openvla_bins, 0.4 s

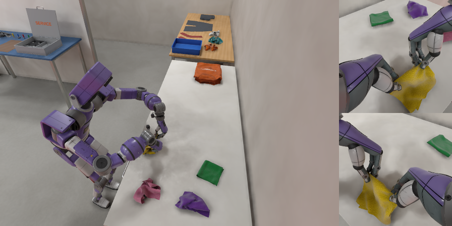R -115 234 1376, -42 39 82, 90 27 34, 0, tips 19 41 123, 23 56 126, 5 54 125, -13 48 122. L -94 174 1445, -52 72 45, -79 -61 6, 0, tips 16 -38 126, 22 -53 126, 4 -50 127, -13 -47 122. Base. Camera 1956, 2 -75 -66

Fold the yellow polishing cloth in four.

154 147 139 128 127 128 0 128 128 128 128 128 128 128 128 128 128 128 128 155 147 139 128 128 128 0 128 128 128 128 128 128 128 128 128 128 128 128 128 128 128
